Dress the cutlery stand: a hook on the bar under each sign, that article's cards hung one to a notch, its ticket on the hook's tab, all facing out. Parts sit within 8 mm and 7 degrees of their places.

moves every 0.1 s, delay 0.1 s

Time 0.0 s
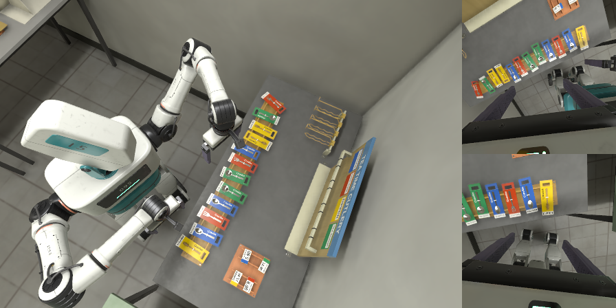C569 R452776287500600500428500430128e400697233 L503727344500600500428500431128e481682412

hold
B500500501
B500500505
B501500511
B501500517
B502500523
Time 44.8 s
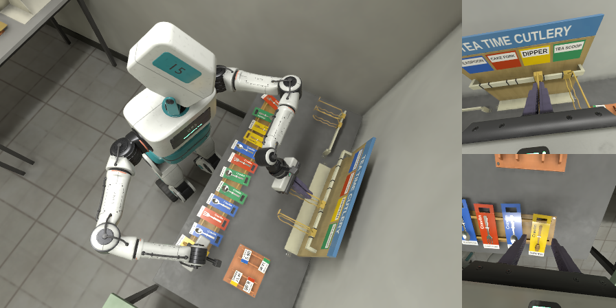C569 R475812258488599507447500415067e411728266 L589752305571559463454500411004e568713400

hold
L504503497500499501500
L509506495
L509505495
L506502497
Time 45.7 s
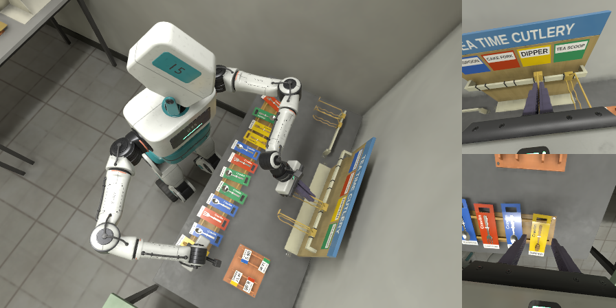C569 R475812258488599507447500415067e411728266 L592754303571561463454499411004e568714399

L502507500
L502508500
L501509500
L501509500e500500500
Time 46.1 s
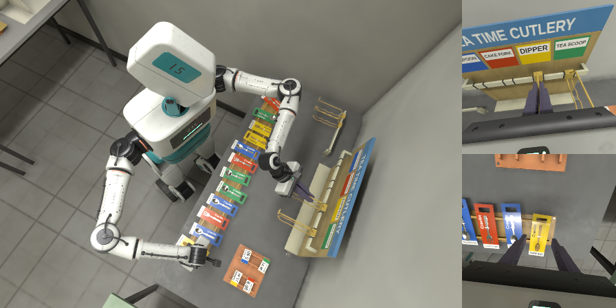C569 R475812258488599507447500415067e411728266 L592757303571560463454499411004e569716399

L501508500
L501506500
hold
hold
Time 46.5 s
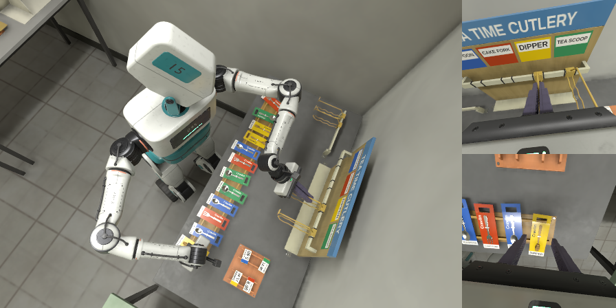C569 R475812258488599507447500415067e411728266 L592760303571560463455499411004e569716399

hold
R500507499 L502503500500500501522
R500515499
R500520499
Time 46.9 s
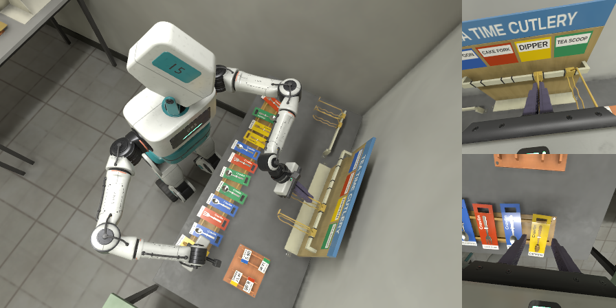C569 R475814258488599507447500415067e411728266 L592760303571560463454499411004e569716399

R500522499
R500519500
R500515500500500500485 L498499500
R500509500 L498495501
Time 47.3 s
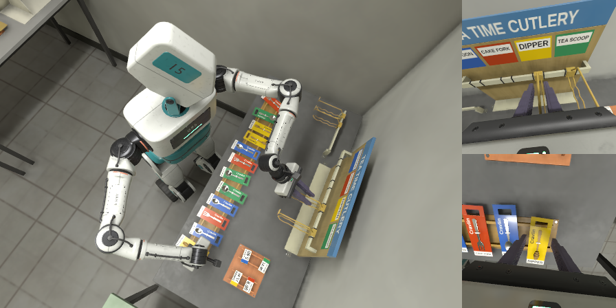C569 R475823257488599508447500415067e413732265 L592760303571560463455499411026e569717399

R500504500 L496490502
R500501500 L493482504
L491475506500500499500
L493472513
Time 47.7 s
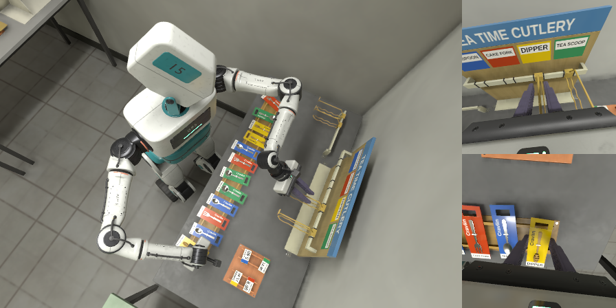C569 R475825257488599508447500415054e413733265 L590754304571560463455499411026e569715399

L496476521
L504485531e506492529
L510496539e509497539
R501497500 L514505545
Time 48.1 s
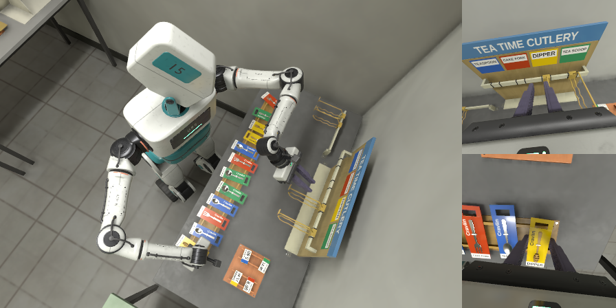C569 R475825257488599508447500415054e413733265 L590746315571559463454499411026e570710407

R502494500499500499500 L516510547
R507488500498499497500 L517515547
R513483502496499495500 L517518547
R522480505494500491500e496488501 L517518546e499517551
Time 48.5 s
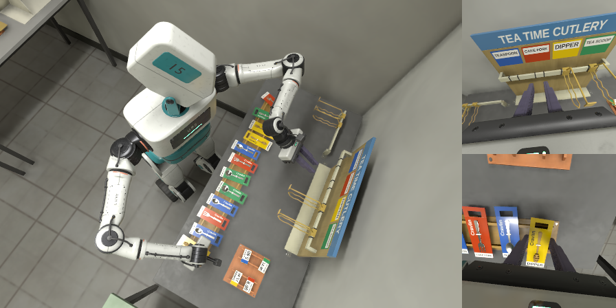C569 R477821257491599505447500415054e412732265 L597751336571559463454499411026e574715429

R531479509493500487500 L517518546500500499500e494517552
R537479512492499486500 L516518546e490520552
R541479515491499485500 L516519546e485520551
R543479516491499484500 L517519546
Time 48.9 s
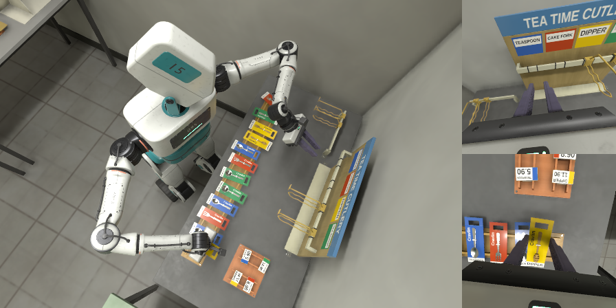C569 R491812261510599493448499415054e411727266 L605759356572558462454499411026e572724452

R543480516491499484500 L517518546
R542481517491499484500 L516519547
R541481519492499484500 L517519547
R538483523492499484500e517496502 L517518546
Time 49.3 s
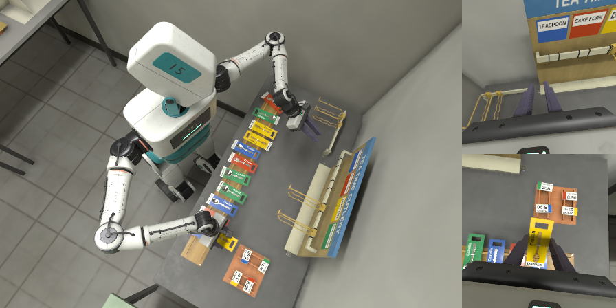C569 R510803269533592480449499414054e415725266 L613767376572559462454499411026e562734474

R537485526491499484500 L517518546
R536486529491499484500 L517519547
R535487531491499484500 L517519547501500499500
R534487532492499484500 L516518546e464513521
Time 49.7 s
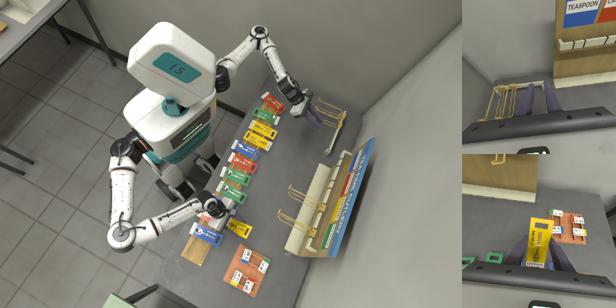C569 R527796280554578469450499413054e425725267 L620775397572558462454500411026e546741490

R534486531492499484500 L516518546500500500500
R534486531491499483500e538512511 L518520544
R534486532491499483500 L519522541
R534485532491498484500 L519522533
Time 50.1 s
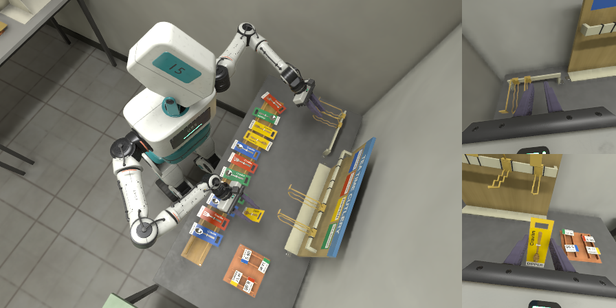C569 R542791294571558460451500413054e440730270 L628784416572558462454500411026e532745498

R534485531492499484500e539517519 L518521525
R535488530492499483500e539517524 L514517516e502500499
R536490528491499483500e537518526 L509511508500500499500e502503499
R534492524492499485500e531519526 L504505503
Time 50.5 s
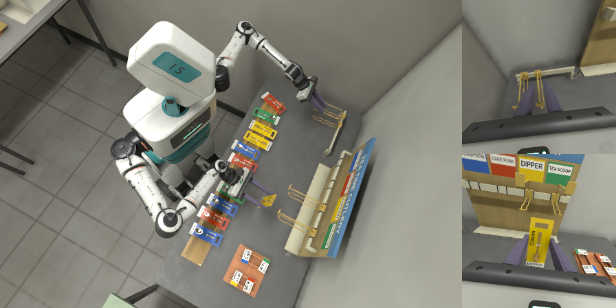C569 R557785308583534455453500412054e458737278 L636792426572558462454500411026e529744499

R529494519494499488500e524516523 Le501501499
R521497512496499491500e516512517
R513500507497499495500e509507510
R506499503
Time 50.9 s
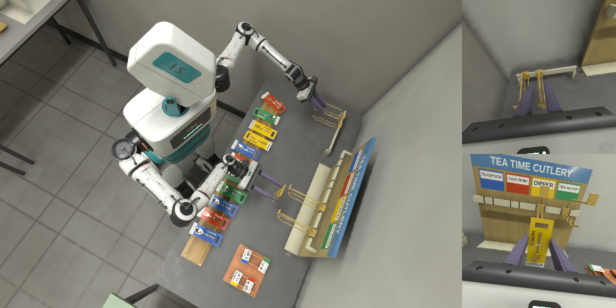C569 R569783315587516454453500412054e469744288 L636793426573557462454500411026e529745499

hold
hold
R500499500 L508507495
R501498501501500502500 L516514490
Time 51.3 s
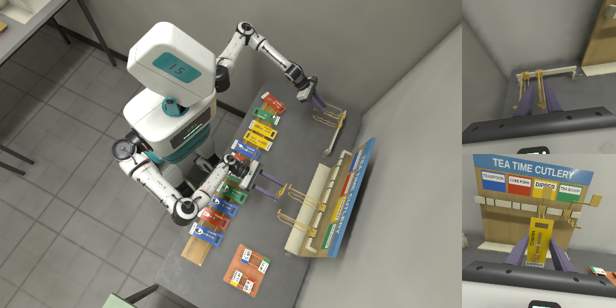C569 R570783315588515454454500411054e470745289 L636793426573557462454500411026e529745499

R502498502501500503500 L520519488
R502497501501500503500 L520519489500501500500
R508498498 L517515491
R515500493 L513512493
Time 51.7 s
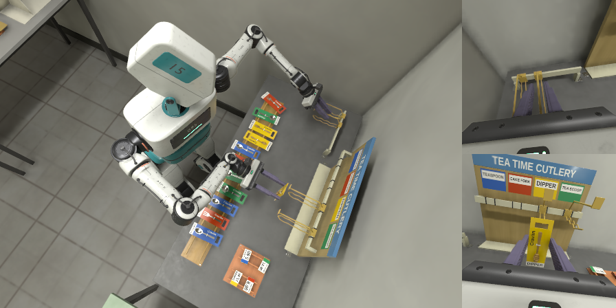C569 R571781316587519454454500411054e471743289 L645801421572558461453500412026e539744494

R519502491 L508508496
R519504490e504501505 L504504499500499500474
R518506490e504500505 Le502500499
R518506491e504502505
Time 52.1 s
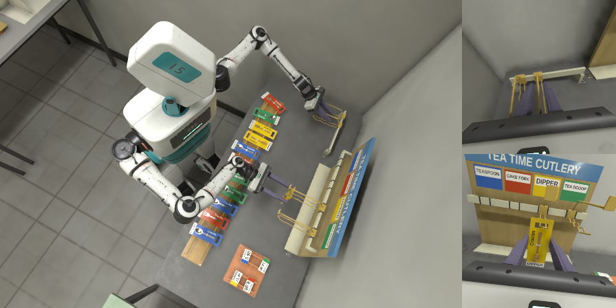C569 R579783311587519454453499412054e472744291 L648804419572557462453500412026e544743491

R518500491e503501504
R518494491e503497503 L500500500e499503500
R517498491e504499505
R518503491e506502507 L500500500
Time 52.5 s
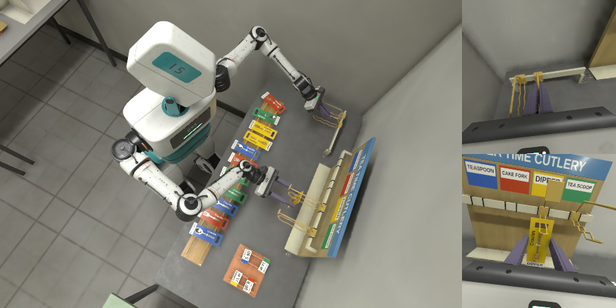C569 R587783307587519454454499411054e474744293 L648804419572557462453500411004e544743491

R518500492 L500497500
R517495491 L500493500
R517496491 L499486499
R516504492500499500519 L498480498
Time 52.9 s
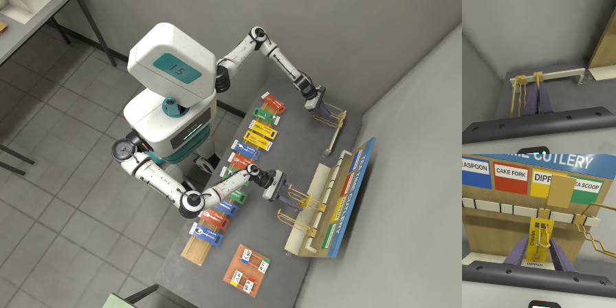C569 R595782303587519454454499411054e476744296 L648802419572558462453500412004e544744492

R510507495 L495473495
R503505499 L491467490500500500500
R500503500 L485465481
L481466472
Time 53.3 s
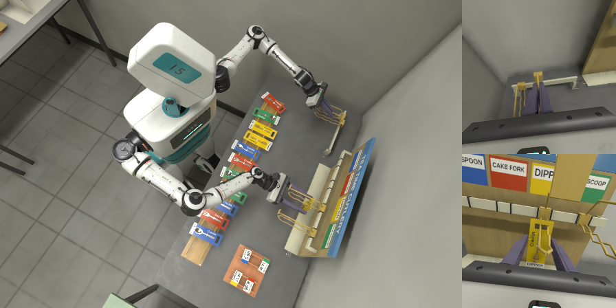C569 R598784301587519455454499411071e477746298 L645789416572558462454500411004e542744493

L480471464500500500500
R499500500 L479476459
R494500502501500501500e500495498 L478479456
R487500506501500503500 L478480455
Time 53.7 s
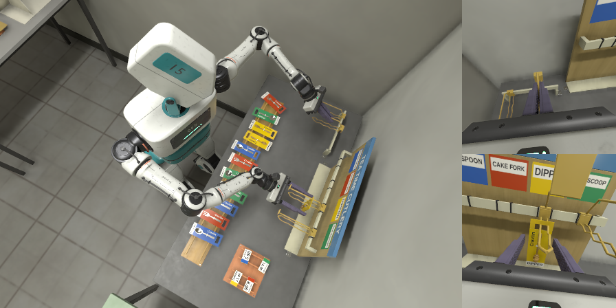C569 R598785301587519455454500411073e477747298 L635777400572558463454500411004e546742490

R476500511502500505500 L478480454500500500500
R467500516504500508500e490487485 L478481454500500501500
R459499515505500510500e488482483 L478479454
R453498512506500511500e483480479 L478480454
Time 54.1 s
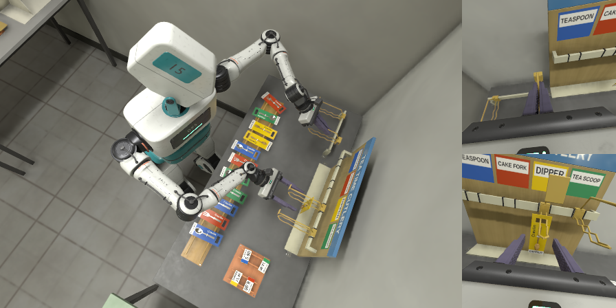C569 R586784307585529456454499411073e474742293 L625769380572559463454500411004e558736480

R453497501506500512500e477480476 L478481454e525477461
R455494488506500512500e471477474 L477480454
R457492475506500512500e463477471 L478480455
R458490467506500512500e458477472 L478480454
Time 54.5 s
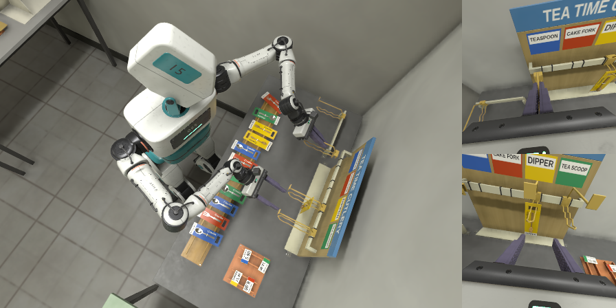C569 R566783306579547460455500411073e464733283 L615760360572559463454500411004e569727462

R459489464506500512500e454476475 L478481454
R460490464506500512500e454479480 L479485454500500500500
R464490467506500511500 L482490457
R468491472505500510500 L486493463
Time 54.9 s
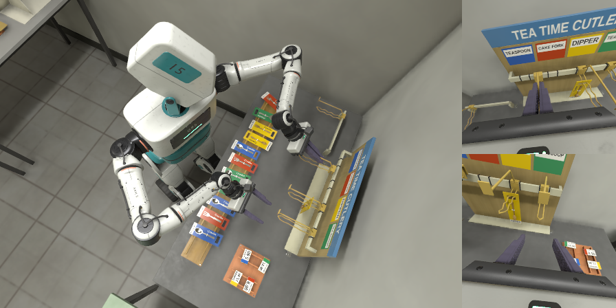C569 R548778291569563465455500411073e444723272 L605753340572559463454500411004e574717440

R477494481503500507500 L491497474
R487496489502501504500 L495500484
R495499495 L498501493
R499499498 L500500498
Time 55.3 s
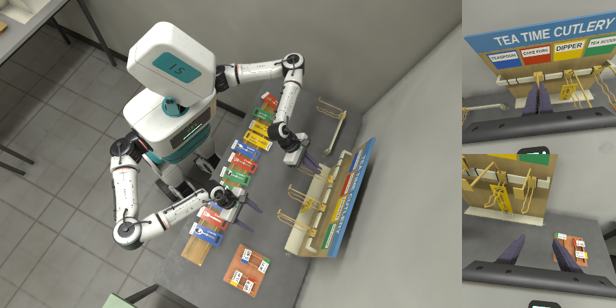C569 R539776284564570468455500411073e432720269 L601752330572559463454500411004e574714427

L500500500500500501500
hold
hold
L506502497
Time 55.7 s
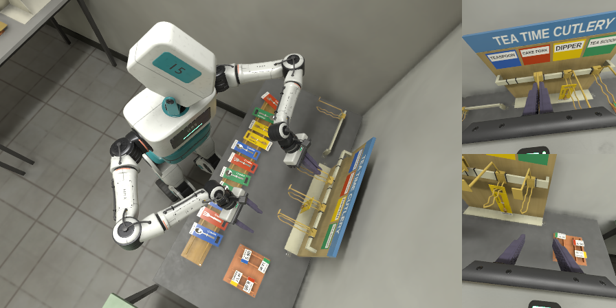C569 R539776284563571468455500411073e431720269 L601752330571560463454500411004e574714427

L512505494
L511505494499500500500
L507502496
L503501499
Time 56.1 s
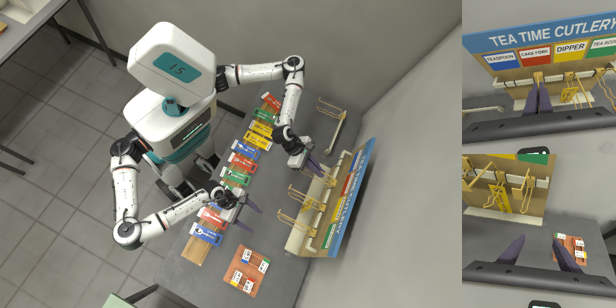C569 R539776284563571468455500411073e431720269 L605754327571560463454499411004e574715426

L502502499
L502504499
L502505499
L502507500
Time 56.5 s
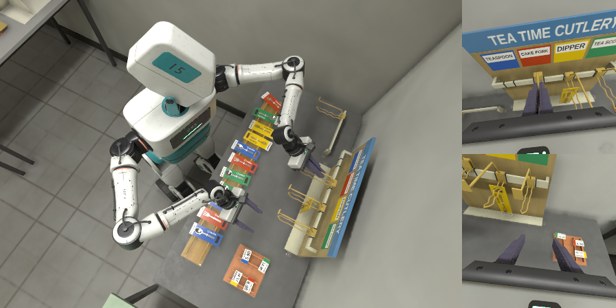C569 R539776284563571468455500411073e431720269 L605755327571560463454499411004e575716425

L502508500
L501509500500499500500
L501509500
L501508500
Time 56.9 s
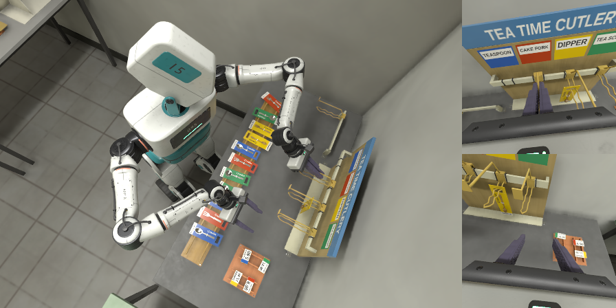C569 R539776284563571468455500411073e431720269 L606758327571560463455499411004e575717425

L501506500
hold
L501502500
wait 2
L501502500500500500522
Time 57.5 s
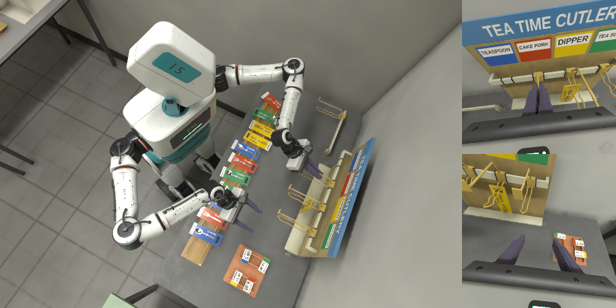C569 R539776284563571468455500411073e431720269 L606760327571560463455499411004e575718425

hold
hold
hold
hold
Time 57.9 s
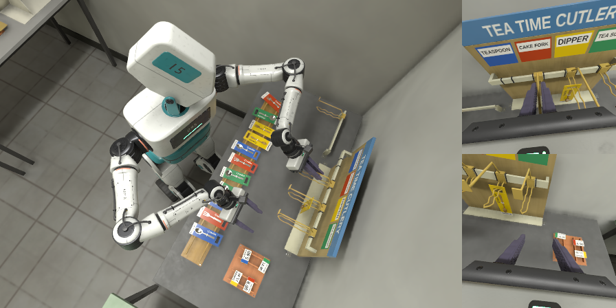C569 R539776284563571468455500411073e431720269 L606760327571560463455499411023e575718425

hold
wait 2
R499502502500499501494
R498504506501499503500
R497509514502499505500 L499498500
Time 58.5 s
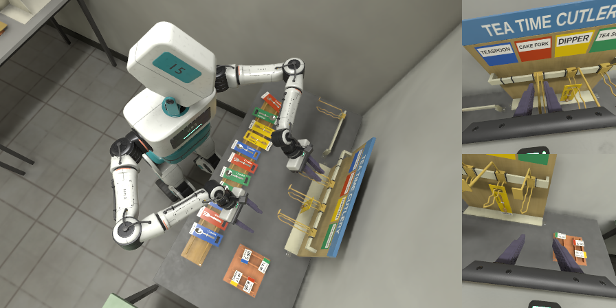C569 R539776284563571468455500411073e431720269 L606760327571560463455499411026e575718425

R495514522504499509500e516495506 L498494501
R492520530506499512500e520493508 L495486503
R491523536507498514500e525497510 L492477505e496487503
R490525540507498516500 L491473509
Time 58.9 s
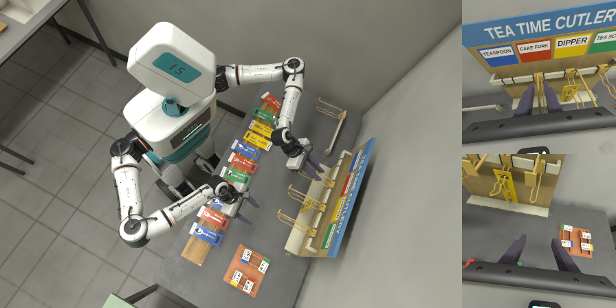C569 R537782293554580474456500410067e438718271 L605757328571560463455499411026e575717426

R489524540507498516500 L494474516
R489524540507498516500 L500482527
R489524540507498516500 L507491536
R490524540507498516500 L512500543500500499500
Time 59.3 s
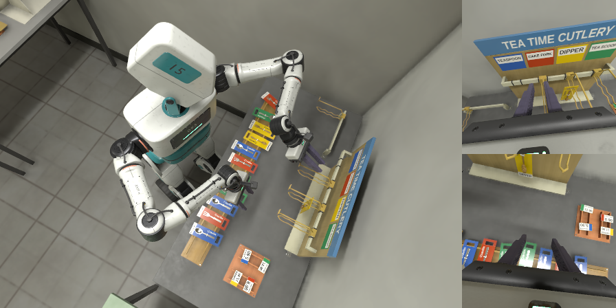C569 R533793310534593485459500409067e450720276 L602747335571560463454499411026e574713432

R489523539506498516500 L515508546e494516549
R489523539506498516500 L516514547e490519550
R489523539507498516500 L516518546e486522550
R489521537506498515500 L516521546
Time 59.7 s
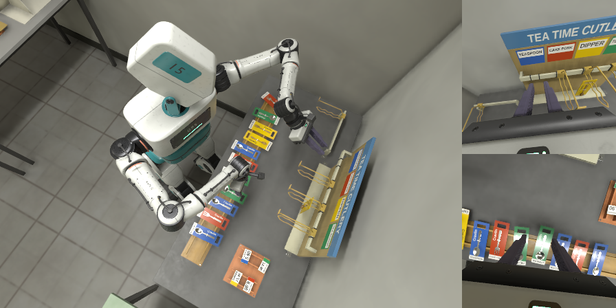C569 R528803328510599495462499408067e464725284 L609749355572559463454499411026e571720453

R490518533505498513500 L516520546
R493514526504499510500e517511518 L515520546
R495509516503499507500 L515521546
R498504508 L515521546500500499500
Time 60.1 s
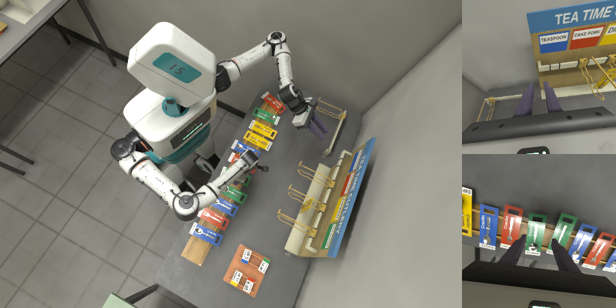C569 R524811342490599503464500407067e474732293 L616758375572559463454499411026e562732474

R499502503501500501500 L515520546
L516520546
L516520546
L515521546e466517520
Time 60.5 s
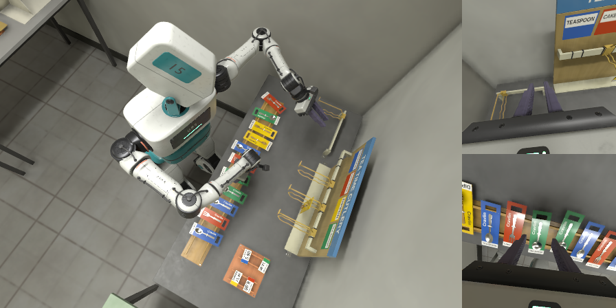C569 R524813345487599505465500406067e475733294 L623767395572558462454499411026e547742489

L515520546e468517516
L515520545
L516520545501500499500
L516521545
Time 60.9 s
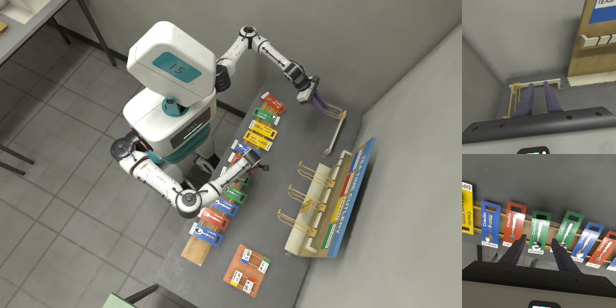C569 R524813345487599505465500406067e475733294 L630776415572558462454499411026e533749497

L517523543500500500500e484503506
L518524537e491504503
L519523529
L516519520500500499500
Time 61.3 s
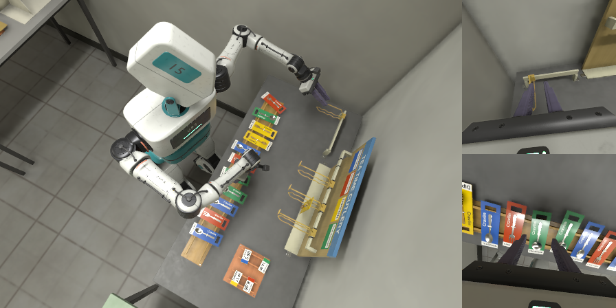C569 R524813345487599505465500406067e475733294 L638786433572558462454500411026e526750500

L511514512
L506508505
L503503501
hold
